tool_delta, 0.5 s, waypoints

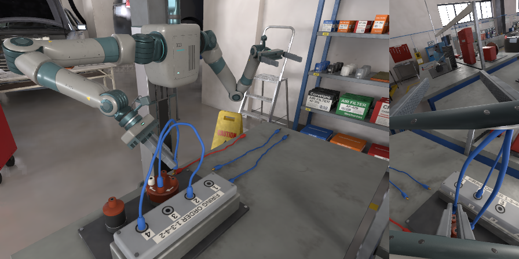R -67 414 615, 69 70 -20, -30 2 -95, 11. L 460 193 1171, 35 7 -93, -93 10 -35, 128. Base. Camera 573, 0 44 90, 100 -1 0

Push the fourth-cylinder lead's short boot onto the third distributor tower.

R486506506500500497489 L500499499500500500500 B500500500
